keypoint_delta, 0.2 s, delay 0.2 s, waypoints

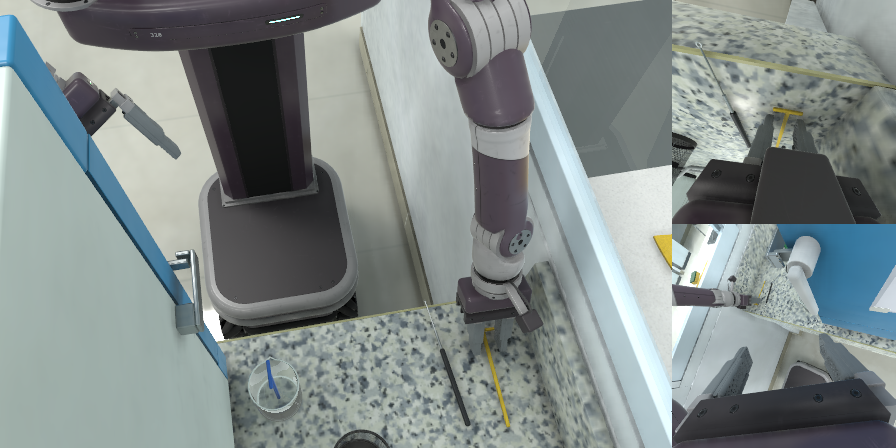R -228 621 367, 61 73 -30, -71 33 -63, 94. L 233 947 271, 6 90 -43, 99 0 15, 30. Camera 964, 0 89 45, 100 0 0

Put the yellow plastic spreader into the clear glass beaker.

R500500500 L501501500470500495529500504
